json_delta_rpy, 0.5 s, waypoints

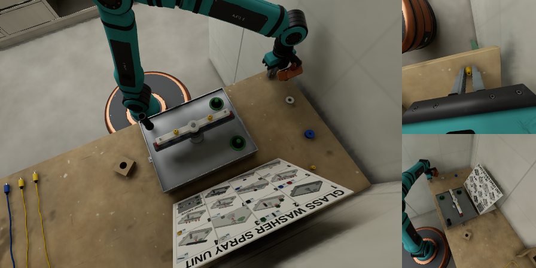R 287 638 17, 0 0 -100, -11 99 0, 15. Camera 725 220 712, -36 6 -93, 29 95 -6

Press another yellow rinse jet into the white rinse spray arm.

{"arm": {"position": {"x": -0.2, "y": 0.4, "z": 28.3}, "rotation": {"roll": 0.1, "pitch": -0.1, "yaw": 0.1}, "grip": 0.00}}
